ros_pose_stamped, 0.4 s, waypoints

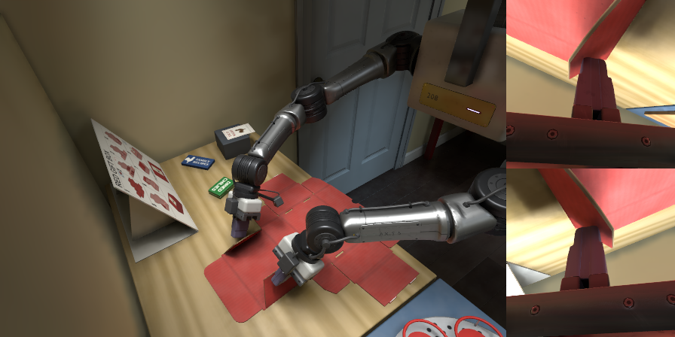R 787 -96 61, 47 28 -83, -8 96 28, 0. L 773 79 61, 51 -22 -83, -7 95 -29, 0. Base. Camera 974 414 694, -35 -70 -62, -85 52 -10
right_pose: {position: {x: 0.7869, y: -0.0956, z: 0.0606}, orientation: {x: -0.002, y: 0.957, z: 0.148, w: 0.248}}
right_gripper: {position: 0.0000}
left_pose: {position: {x: 0.7729, y: 0.0789, z: 0.0614}, orientation: {x: -0.073, y: 0.954, z: -0.133, w: 0.258}}
left_gripper: {position: 0.0000}
base: {forward: 0.0000, left: 0.0000, turn_left: 0.000}

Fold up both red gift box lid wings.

right_pose: {position: {x: 0.7840, y: -0.0679, z: 0.0292}, orientation: {x: -0.019, y: 0.963, z: 0.076, w: 0.256}}
right_gripper: {position: 0.0005}
left_pose: {position: {x: 0.7738, y: 0.0514, z: 0.0305}, orientation: {x: -0.057, y: 0.962, z: -0.057, w: 0.263}}
left_gripper: {position: 0.0012}
base: {forward: 0.0003, left: 0.0010, turn_left: 0.000}
